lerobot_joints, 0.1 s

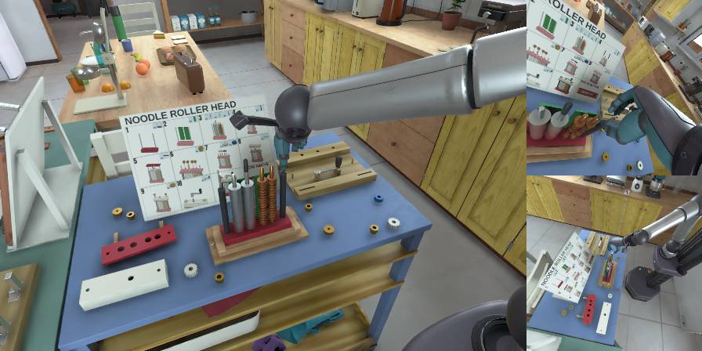R joints -24 17 11 96 -51 50 83, 547 201 227, 11 -2 -99, 93 -36 11, 22, tips 15 28 124, 24 65 126, 7 65 125, -9 40 63, -21 38 57. Torso joints 606. Base. Camera -2 435 645, 75 -25 -61, -34 -94 -3
{"j1.pos": -24.2, "j2.pos": 16.7, "j3.pos": 11.0, "j4.pos": 96.5, "j5.pos": -50.8, "j6.pos": 50.5, "j7.pos": 83.5, "grip.pos": 23, "thumb_x.pos": 14.9, "thumb_y.pos": 27.7, "thumb_z.pos": 124.2, "index_x.pos": 23.5, "index_y.pos": 65.1, "index_z.pos": 125.6, "middle_x.pos": 6.5, "middle_y.pos": 65.0, "middle_z.pos": 125.0, "ring_x.pos": -9.5, "ring_y.pos": 39.8, "ring_z.pos": 63.4, "little_x.pos": -20.9, "little_y.pos": 38.5, "little_z.pos": 57.1, "t1.pos": 606.0, "forward.pos": 0.0, "left.pos": 0.0, "turn_left.pos": 0.0}

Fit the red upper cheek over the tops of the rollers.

{"j1.pos": -23.3, "j2.pos": 14.6, "j3.pos": 11.9, "j4.pos": 91.9, "j5.pos": -46.7, "j6.pos": 55.0, "j7.pos": 77.1, "grip.pos": 22, "thumb_x.pos": 15.0, "thumb_y.pos": 29.0, "thumb_z.pos": 124.2, "index_x.pos": 23.5, "index_y.pos": 65.9, "index_z.pos": 125.9, "middle_x.pos": 6.5, "middle_y.pos": 65.5, "middle_z.pos": 124.8, "ring_x.pos": -10.3, "ring_y.pos": 40.7, "ring_z.pos": 64.8, "little_x.pos": -20.9, "little_y.pos": 38.5, "little_z.pos": 58.9, "t1.pos": 605.9, "forward.pos": 0.0, "left.pos": 0.0, "turn_left.pos": 0.0}
